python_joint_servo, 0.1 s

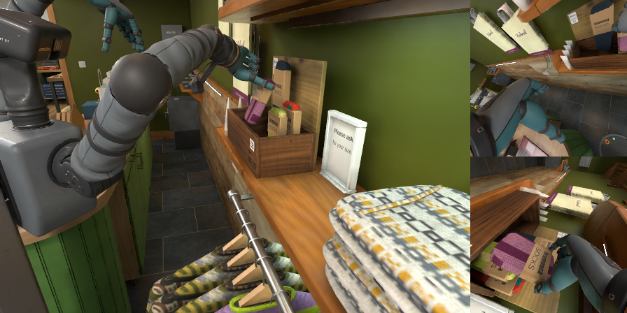R joints 11 133 11 103 105 -39 -36, 478 -363 240, 61 -61 -50, 71 71 1, 55, tips 14 -3 125, 16 90 126, 6 44 69, -10 41 61, -21 40 55. L joints 163 5 -97 55 122 -107 52, 325 -8 337, 0 0 -100, -100 0 0, 96, tips 15 12 123, 21 -106 124, 4 -106 125, -13 -107 122, -28 -104 102. Torso joints 848. Camera -223 -701 348, 79 48 -38, 52 -85 -1
right.servo_j([0.189, 2.317, 0.192, 1.795, 1.836, -0.675, -0.628])
right.gripper.move(0.055)
right.move_thumb(0.014, -0.003, 0.125)
right.move_index(0.016, 0.090, 0.126)
right.move_middle(0.006, 0.044, 0.069)
right.move_ring(-0.010, 0.041, 0.061)
right.move_little(-0.021, 0.040, 0.055)
left.servo_j([2.848, 0.088, -1.696, 0.952, 2.133, -1.876, 0.913])
left.gripper.move(0.096)
left.move_thumb(0.015, 0.012, 0.123)
left.move_index(0.021, -0.106, 0.124)
left.move_middle(0.004, -0.106, 0.125)
left.move_ring(-0.013, -0.107, 0.122)
left.move_little(-0.028, -0.104, 0.102)
torso.move(0.848)

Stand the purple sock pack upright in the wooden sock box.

right.servo_j([0.274, 2.331, 0.007, 2.016, 1.392, -0.481, -0.245])
right.gripper.move(0.040)
right.move_thumb(0.014, 0.001, 0.125)
right.move_index(0.016, 0.086, 0.126)
right.move_middle(0.006, 0.044, 0.068)
right.move_ring(-0.010, 0.041, 0.062)
left.servo_j([2.848, 0.090, -1.696, 0.958, 2.133, -1.874, 0.916])
